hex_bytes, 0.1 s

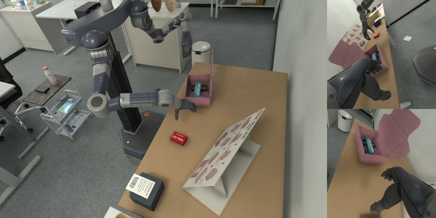R 6 813 725, 0 100 1, 80 0 60, 90, tips 15 -6 124, 21 99 125, 4 99 125, -13 99 121, -27 97 106. L 53 742 1242, 0 100 0, 8 0 100, 68, tips 15 -5 125, 20 -88 125, 4 -88 125, -12 -88 121, -27 -90 109. Base. Camera 1694, -10 72 69, 99 13 0

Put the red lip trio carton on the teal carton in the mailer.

77E6EB83C8087FC7191288008008008008008008008008008008008008008008008008008008008008004B3800800800800800800800800800800800800800800800800800800
